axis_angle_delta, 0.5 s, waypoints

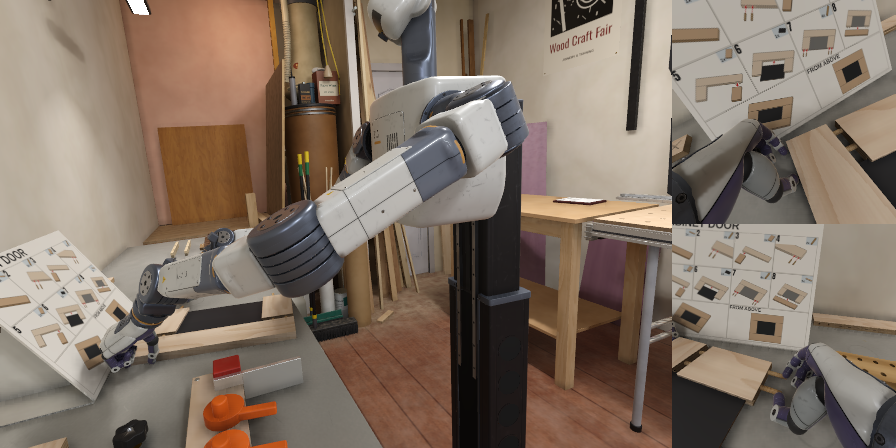R 646 -337 23, 16 54 -82, 99 -10 13, 13, tips 18 28 112, 17 68 116, 6 43 81, -10 39 69, -21 39 61. L 684 -53 15, -2 -34 -94, -100 8 0, 19, tips 15 -23 124, 15 -70 125, 6 -43 74, -10 -40 66, -22 -39 60. Base. Camera 432 679 386, -25 -95 -18, -96 27 -8

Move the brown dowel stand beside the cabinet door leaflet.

right position: 0.0 0.0 0.0; gripper: 9.6; thumb: -0.3 -3.9 1.1; index: 0.4 3.8 0.9; middle: -0.2 6.4 4.4; ring: -0.3 6.6 5.3; little: -0.6 6.1 4.5
left gripper: 1.8; index: 0.0 0.1 0.0; middle: 0.0 0.0 0.0; ring: 0.0 0.1 0.0; little: 0.1 0.0 -0.1
base: 0.0 0.0 0.0
